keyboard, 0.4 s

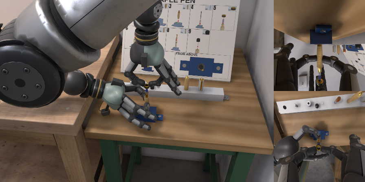R 13 459 620, 0 100 1, 99 0 -16, 9, tips 0 -16 129, 23 86 142, 0 11 131, -23 90 139. L 17 524 619, 93 37 0, 3 -9 100, 7, tips 0 14 128, 23 -77 145, 0 -11 130, -23 -77 145. Base. Camera 1405, -2 61 79, 100 4 0

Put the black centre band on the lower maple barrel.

R> f21 x9 thumb 0 1 -1 middle 0 0 1 L> x7 middle 0 0 -1
